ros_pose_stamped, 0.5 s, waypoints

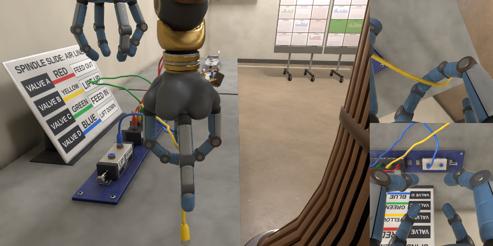R 638 204 319, 0 0 -100, 71 71 0, 70, tips 0 -44 179, 45 0 179, 0 45 179, -45 0 179. L 441 389 138, 0 0 -100, -97 -24 0, 0, tips 0 6 161, 115 0 177, 0 -6 161, -115 0 177. Base. Camera 359 855 414, 15 -91 -38, -99 -16 0
right_pose: {position: {x: 0.6384, y: 0.2040, z: 0.3185}, orientation: {x: -0.383, y: -0.924, z: -0.001, w: 0.002}}
right_gripper: {position: 0.0695}
right_thumb: {thumb_x: 0.0000, thumb_y: -0.0443, thumb_z: 0.1786}
right_index: {index_x: 0.0445, index_y: -0.0001, index_z: 0.1792}
right_middle: {middle_x: -0.0001, middle_y: 0.0448, middle_z: 0.1789}
right_ring: {ring_x: -0.0447, ring_y: -0.0002, ring_z: 0.1788}
left_pose: {position: {x: 0.4406, y: 0.3891, z: 0.1385}, orientation: {x: 0.788, y: -0.616, z: 0.000, w: 0.002}}
left_gripper: {position: 0.0000}
left_thumb: {thumb_x: 0.0000, thumb_y: 0.0059, thumb_z: 0.1607}
left_index: {index_x: 0.1154, index_y: 0.0000, index_z: 0.1768}
left_middle: {middle_x: 0.0002, middle_y: -0.0065, middle_z: 0.1612}
left_ring: {ring_x: -0.1152, ring_y: 0.0001, ring_z: 0.1769}
base: {forward: 0.0000, left: 0.0000, turn_left: 0.000}

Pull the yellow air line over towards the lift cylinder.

right_pose: {position: {x: 0.6143, y: 0.2129, z: 0.3214}, orientation: {x: -0.355, y: -0.929, z: -0.094, w: 0.039}}
right_gripper: {position: 0.0420}
right_thumb: {thumb_x: 0.0000, thumb_y: -0.0354, thumb_z: 0.1765}
right_index: {index_x: 0.0319, index_y: -0.0001, index_z: 0.1752}
right_middle: {middle_x: 0.0000, middle_y: 0.0327, middle_z: 0.1749}
right_ring: {ring_x: -0.0326, ring_y: -0.0002, ring_z: 0.1748}
left_pose: {position: {x: 0.4465, y: 0.4107, z: 0.0925}, orientation: {x: 0.800, y: -0.600, z: 0.002, w: 0.000}}
left_thumb: {thumb_x: 0.0000, thumb_y: -0.0115, thumb_z: 0.1439}
left_index: {index_x: 0.1162, index_y: 0.0000, index_z: 0.1762}
left_middle: {middle_x: 0.0000, middle_y: 0.0216, middle_z: 0.1330}
left_ring: {ring_x: -0.1159, ring_y: 0.0002, ring_z: 0.1768}
base: {forward: 0.0001, left: -0.0001, turn_left: 0.000}
